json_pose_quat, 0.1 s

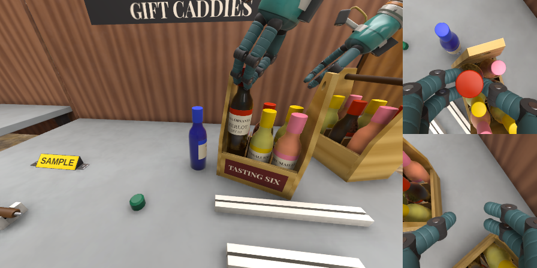R 603 -296 236, 29 48 -82, 87 -50 2, 34, tips 0 -26 145, 12 25 146, -12 25 146. L 495 -84 254, 25 27 -93, 73 -69 0, 17, tips 0 18 144, 12 -18 146, -12 -13 146. Base. Head 2 29. Camera 199 2 286, 88 2 -48, 3 -100 0
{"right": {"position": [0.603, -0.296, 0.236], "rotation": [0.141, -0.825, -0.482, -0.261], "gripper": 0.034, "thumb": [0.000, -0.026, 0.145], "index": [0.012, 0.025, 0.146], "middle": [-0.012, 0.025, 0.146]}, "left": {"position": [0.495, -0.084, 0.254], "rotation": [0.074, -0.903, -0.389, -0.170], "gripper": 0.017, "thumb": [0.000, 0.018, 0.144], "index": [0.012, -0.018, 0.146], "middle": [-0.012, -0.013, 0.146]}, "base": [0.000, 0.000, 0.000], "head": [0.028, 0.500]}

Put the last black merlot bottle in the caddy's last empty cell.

{"right": {"position": [0.602, -0.296, 0.236], "thumb": [0.000, -0.025, 0.145]}, "left": {"position": [0.494, -0.085, 0.252], "rotation": [0.074, -0.902, -0.389, -0.171], "gripper": 0.002, "thumb": [0.000, -0.005, 0.133], "index": [0.012, 0.005, 0.136], "middle": [-0.012, 0.004, 0.139]}, "head": [0.026, 0.500]}
